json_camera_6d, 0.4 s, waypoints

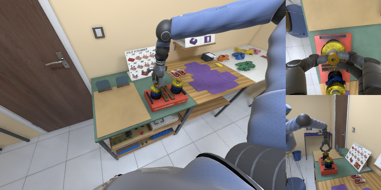R 108 -74 739, 0 68 74, -21 -72 66, 23, tips 0 -25 159, 15 21 160, -15 19 160. Head -12 47. Camera 1451, 0 -68 -73
{"arm": {"position": [0.108, -0.074, 0.739], "rotation": [-0.977, 0.158, -0.142, -0.212, -0.719, 0.662], "gripper": 0.023, "thumb": [0.000, -0.025, 0.159], "index": [0.015, 0.021, 0.160], "middle": [-0.015, 0.019, 0.160]}, "head": [-0.209, 0.819]}

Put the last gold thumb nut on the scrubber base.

{"arm": {"position": [0.109, -0.074, 0.740], "rotation": [-0.961, 0.204, -0.187, -0.277, -0.706, 0.652], "gripper": 0.023, "thumb": [0.000, -0.027, 0.159], "index": [0.015, 0.022, 0.160], "middle": [-0.015, 0.020, 0.160]}, "head": [-0.209, 0.819]}
